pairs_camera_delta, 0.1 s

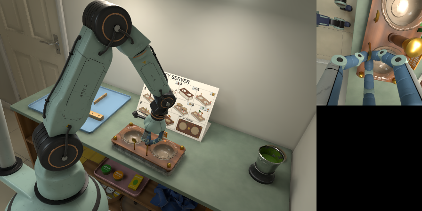R -39 156 997, -24 76 61, 71 -29 64, 2, tips 0 -10 145, 10 5 145, -7 3 145. Base. Camera 831, 7 -82 -56

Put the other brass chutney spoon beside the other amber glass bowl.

position x=+0 y=+0 z=-2 rotation rx=+0.0 ry=-0.4 rz=-0.3 grip=-2 thumb thumb_x=+0 thumb_y=+12 thumb_z=-7 index index_x=-9 index_y=-10 index_z=-7 middle middle_x=+8 middle_y=-10 middle_z=-6
